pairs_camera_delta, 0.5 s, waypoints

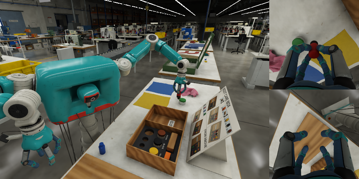R -303 234 475, 1 90 43, 55 -36 75, 48, tips 0 -30 123, 31 0 123, 0 31 123, -31 0 123. L 338 16 1059, 1 90 44, -43 40 -81, 21, tips 0 17 123, 18 0 123, 0 -17 123, -16 0 123. Base. Camera 616, -1 -90 -43

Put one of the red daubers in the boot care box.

R: position x=+0 y=+0 z=+0 grip=+1 thumb thumb_x=+0 thumb_y=+0 thumb_z=+0 index index_x=+0 index_y=+0 index_z=+0 middle middle_x=+0 middle_y=+0 middle_z=+0 ring ring_x=+0 ring_y=+0 ring_z=+0 | L: position x=-52 y=+2 z=-80 rotation rx=-1.3 ry=-7.6 rz=-2.6 grip=-15 thumb thumb_x=+0 thumb_y=-8 thumb_z=-4 index index_x=-12 index_y=+0 index_z=-5 middle middle_x=+0 middle_y=+12 middle_z=-6 ring ring_x=+11 ring_y=+0 ring_z=-5 | base forward=+0 left=+0 turn_left=+0.0
